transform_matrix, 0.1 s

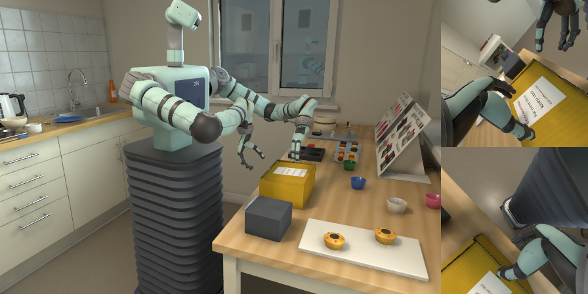R 359 31 126, 71 11 -70, -69 -10 -72, 54, tips 13 7 105, 18 73 106, 4 73 105. L 487 116 143, 3 0 -100, -18 98 -1, 70, tips 11 3 104, 17 -80 105, 3 -79 105. Base. Camera 844 -944 515, -53 80 -29, 84 55 -2
right matrix: 0.149 -0.689 0.709 0.359 -0.989 -0.104 0.107 0.031 0.000 -0.717 -0.697 0.126; gripper: 0.054; thumb: 0.013 0.007 0.105; index: 0.018 0.073 0.106; middle: 0.004 0.073 0.105
left matrix: -0.983 -0.179 0.032 0.487 -0.179 0.984 -0.002 0.116 -0.031 -0.008 -0.999 0.143; gripper: 0.070; thumb: 0.011 0.003 0.104; index: 0.017 -0.080 0.105; middle: 0.003 -0.079 0.105
base: 0.000 0.000 0.000

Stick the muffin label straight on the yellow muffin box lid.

right matrix: 0.149 -0.689 0.709 0.358 -0.989 -0.104 0.106 0.031 0.001 -0.717 -0.697 0.126; gripper: 0.081; thumb: 0.013 -0.010 0.104; index: 0.018 0.086 0.105; middle: 0.004 0.090 0.105
left matrix: -0.984 -0.178 0.024 0.469 -0.178 0.984 -0.002 0.151 -0.023 -0.006 -1.000 0.165; gripper: 0.081; thumb: 0.012 0.011 0.104; index: 0.017 -0.088 0.104; middle: 0.003 -0.090 0.105
